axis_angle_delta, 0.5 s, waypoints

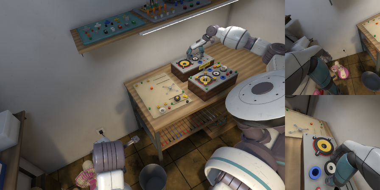R 786 -602 131, -1 -1 -100, 85 52 -1, 66, tips 21 15 153, 34 100 155, 9 102 155. L 513 456 293, 0 0 -100, -100 0 0, 119, tips 21 14 152, 30 -130 154, 6 -130 154. Base. Camera 130 503 944, 59 -42 -69, -69 -71 -16

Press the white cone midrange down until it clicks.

right position: -0.1 -0.1 1.3; rotation: 0.83 -0.56 0.00 0.7; gripper: 5.1; thumb: 0.0 0.9 0.0; index: 0.0 -0.8 0.0; middle: 0.0 -0.9 0.0
left position: 0.0 0.0 0.0
base: 0.0 0.0 0.0
